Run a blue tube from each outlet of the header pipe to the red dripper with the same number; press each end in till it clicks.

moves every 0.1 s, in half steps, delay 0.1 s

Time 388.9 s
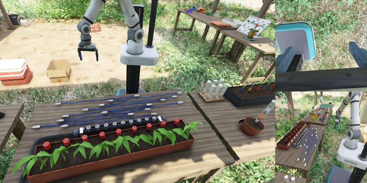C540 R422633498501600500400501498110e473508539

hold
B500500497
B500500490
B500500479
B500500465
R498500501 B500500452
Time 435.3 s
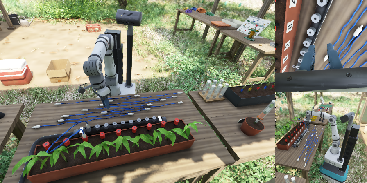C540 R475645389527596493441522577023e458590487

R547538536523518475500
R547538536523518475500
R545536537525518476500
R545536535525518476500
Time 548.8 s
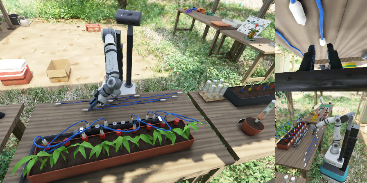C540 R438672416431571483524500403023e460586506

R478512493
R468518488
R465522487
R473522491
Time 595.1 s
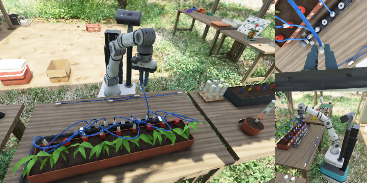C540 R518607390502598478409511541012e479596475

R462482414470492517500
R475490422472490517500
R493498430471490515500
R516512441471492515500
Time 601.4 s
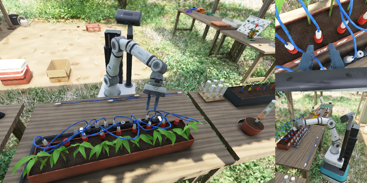C540 R531634379485577438401485506028e480592489

R495470551520476520495
R490476548520476520500
R482488545522478520500
R474504544522478520500
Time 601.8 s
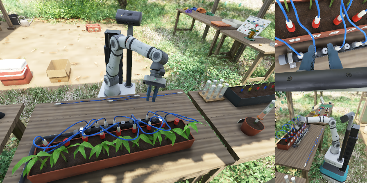C540 R530628390483583447405471485023e478590492

R468514542520476520500
R461522540520476520500
R459528539521478522500
R459528539521478522500
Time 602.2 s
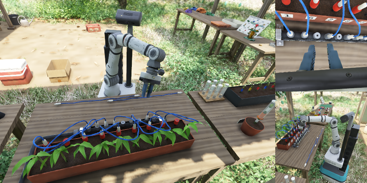C540 R524631398480587455414463466023e475589495

R459528539522476520500
R459528539522476520500
R459528539520478520500
R459528539520478520500
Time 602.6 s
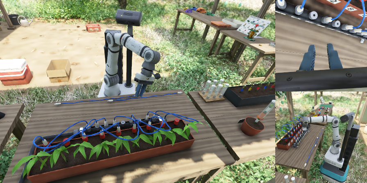C540 R514638408472590466430457443023e470587501

R456526537520476520500
R458526537521476522500
R459528539521478522500
R459528539522478520500
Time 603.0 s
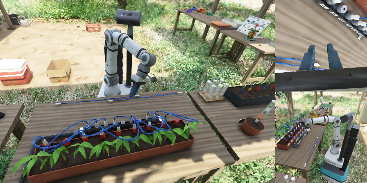C540 R505643415465590474446457428023e468587504

R457526539522476520500
R458526537520476520500
R458526537520478520500
R458526537520478520500
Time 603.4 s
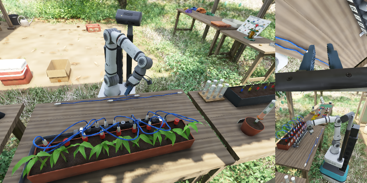C540 R495650424454587481469464412023e464586508

R458524537520476520500
R458524537520476520500
R458526537520478520500
R457526535520478520500
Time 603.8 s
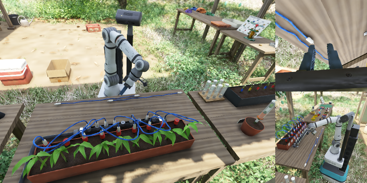C540 R486655432444582485490475404023e461585512

R461528532520478520500
R467534527520478520500
R475542520520480518500
R485546512516482513500
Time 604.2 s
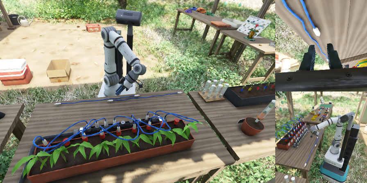C540 R478662439435575487509490401023e460585513

R493544505512486510500
R497532503507490508500
R500522500504494505500
R500512500
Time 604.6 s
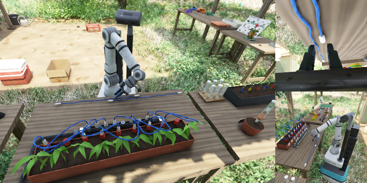C540 R476671440431571486519499402023e463586510

hold
hold
hold
R489504498500498500500
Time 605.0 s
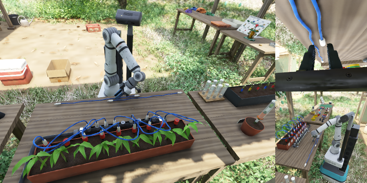C540 R476672440431571486520500402023e463586510

R476510494
R467516491500496500500
R464520490
R472522493500496500500
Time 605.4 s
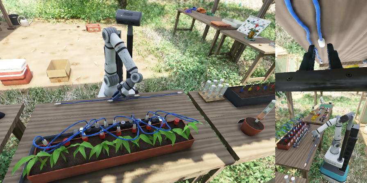C540 R471674438431571485522500402023e462586511

R485522495
R493516498
R496512500
hold
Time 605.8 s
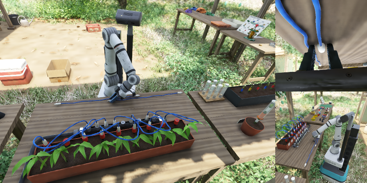C540 R468679438431571484523500403023e462586510

R499504498500500500477
hold
hold
hold
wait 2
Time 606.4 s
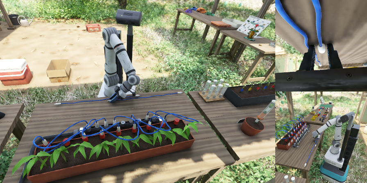C540 R467679438431570484523501403016e462586510

hold
hold
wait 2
R499492498
R499482498
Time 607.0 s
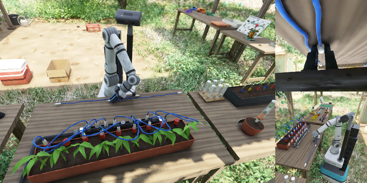C540 R467678437431571484523500403012e462586510

R501466497499502496500
R507458495496506495500
R514460491494510489500
R520466484490514485500
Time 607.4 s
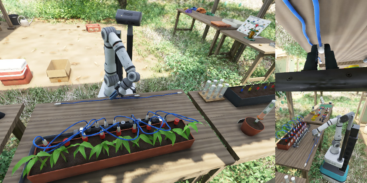C540 R469670436434573485519497402012e459585514

R524474478486518480500
R528484477485520476500
R531490476484520474500
R531490476483522472500
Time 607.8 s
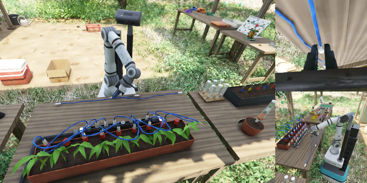C540 R475666431445582485503484401012e459585514

R533490475481522473500
R531490474482522475500
R531490474484522474500
R531490474483522472500
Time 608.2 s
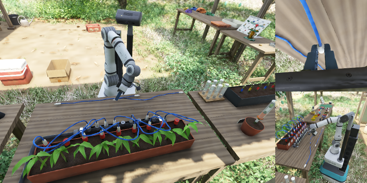C540 R482664426459589482482473406012e459585513

R533488473483520472500
R533488473482520475500
R533488473482522475500
R531488474483522472500
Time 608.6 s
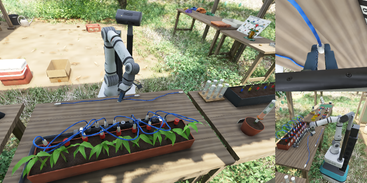C540 R489662420474593475461466414012e459585513

R530486472483522472500
R532486471483522472500
R532488471484522474500
R530486472482520475500
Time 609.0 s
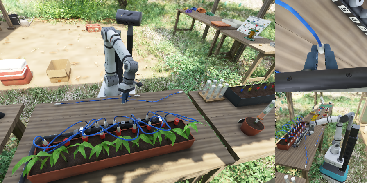C540 R496659414488594467440467427012e459585514

R530486472481522473500
R530484472483522472500
R532486471483522472500
R532486471482522475500
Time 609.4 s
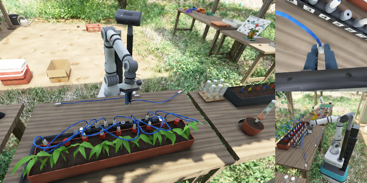C540 R502656408499591458425471440012e459585514

R530484472482520475500
R529484470483520472500
R528484473483522472500
R530484472483522472500
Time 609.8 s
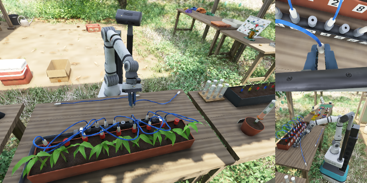C540 R508653402508584446412481457012e459585514

R529484470482520475500
R527488469485520476500
R524498466486516480500
R520510463490512485500
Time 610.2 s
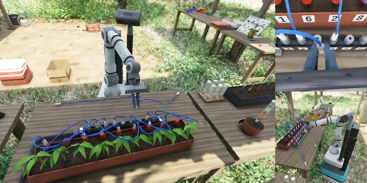C540 R515650394514573434403495474012e460585512

R516520462495508491500
R512524464496504495500
R507520472
R504514482
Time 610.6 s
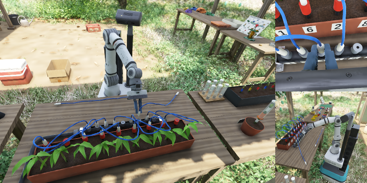C540 R518655386515571431402499478012e464586505

R501506491
hold
hold
hold
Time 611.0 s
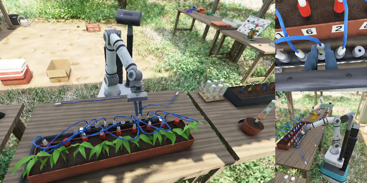C540 R518656385515571431402499478012e465586504

hold
hold
hold
R500500500
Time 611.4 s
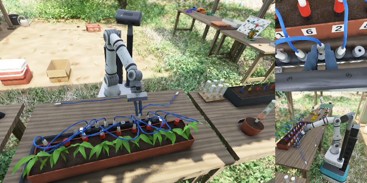C540 R518656385515571431402499478012e465586504

hold
hold
hold
R501506502
R503512501
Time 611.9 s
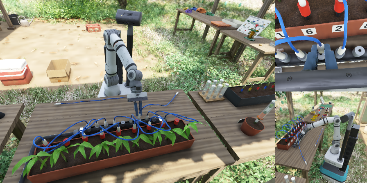C540 R518656385515571431402499478012e465586504

R503516501
R503516501
R501514502
R500514500
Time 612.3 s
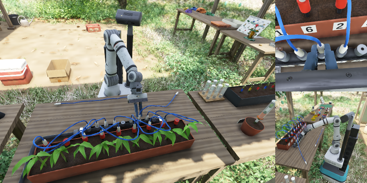C540 R518660386515571431402499478012e466586503

R500510500
R500506500
R500506500503500501500
hold
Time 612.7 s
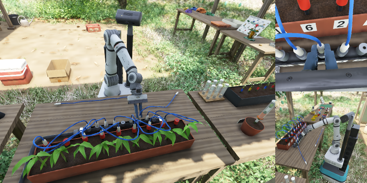C540 R518661386515570430402499478012e466586502

hold
R499514498
R501526497504500500500
R500536496
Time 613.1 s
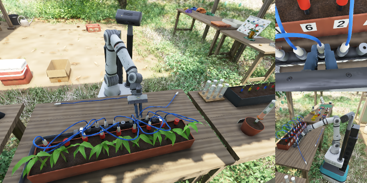C540 R518661386515571431402499478012e466587502

R502546495507500502500
R502544495
R502542495
hold
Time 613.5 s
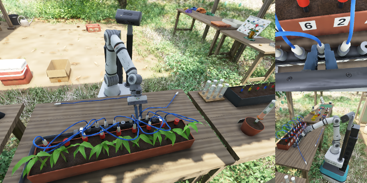C540 R518663386515570430402499478012e467587501

R502540495
R501530497508500504500
R501520497505500502500
R500508500503500501500
R501498502501500502500
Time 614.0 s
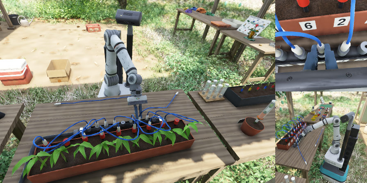C540 R518663386515570431402499478012e466587502

R501496502
hold
hold
R501496502500500500516
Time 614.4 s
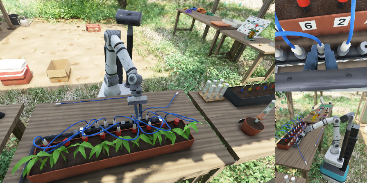C540 R518663386514571431402499478012e466587502

hold
hold
R499498503
hold
hold
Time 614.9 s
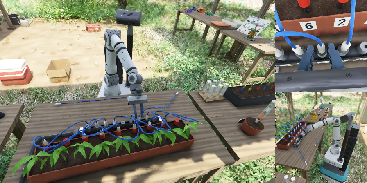C540 R518662386515571431402499478028e466587502

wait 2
R498494507
R497486516
R493476533504502499500
R489470547510504498500
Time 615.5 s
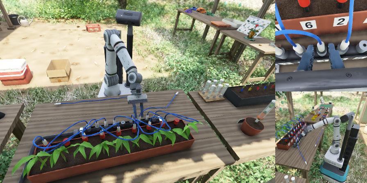C540 R518661387515571431402499478028e465586504

R487466562516508496500
R487468573523510494500
R490472578530512493500
R499476577534514494500
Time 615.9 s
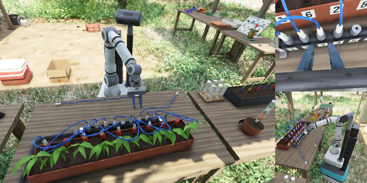C540 R515654400513578438401504484028e459585513

R518484572536514493500
R537488565535516491500
R556492554535516491500
R571494548536514493500
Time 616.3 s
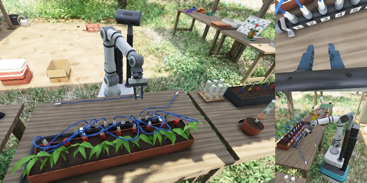C540 R519650416512590458401512496028e458585516

R579498546536514493500
R581498547535516491500
R581496547535516491500
R581496547535514491495
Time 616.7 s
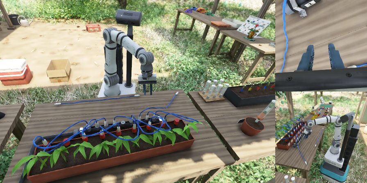C540 R537649428515598484402517513028e467586506

R581500545533514492500
R579506546533516492500
R579514546535516491500
R578520544535514491500
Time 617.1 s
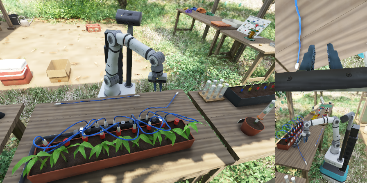C540 R554649438519598506406517528023e476589498

R578524544535514491500
R578526544535514491500
R576526544535514491500
R575526542533516492500
